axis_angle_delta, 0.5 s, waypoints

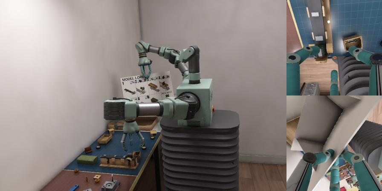R 444 -437 392, -17 20 -97, -63 73 26, 0, tips 0 -8 146, 5 5 146, -5 5 146. L 356 189 105, 0 1 -100, 47 -88 -1, 72, tips 0 44 147, 38 -22 147, -38 -22 147. Base. Camera -151 1428 704, 31 -92 -23, -95 -30 -8

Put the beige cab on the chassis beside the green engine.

right position: 0.0 0.0 0.3; gripper: 2.7; thumb: 0.0 2.3 -1.6; index: -2.7 -1.7 -2.5; middle: 2.6 -1.8 -2.5
left position: -0.5 -3.5 -2.0; rotation: 0.00 0.00 -1.00 55.2; gripper: 7.0; thumb: 0.0 0.0 0.0; index: 0.0 0.1 0.0; middle: 0.0 0.0 0.0
base: 0.0 0.0 0.0
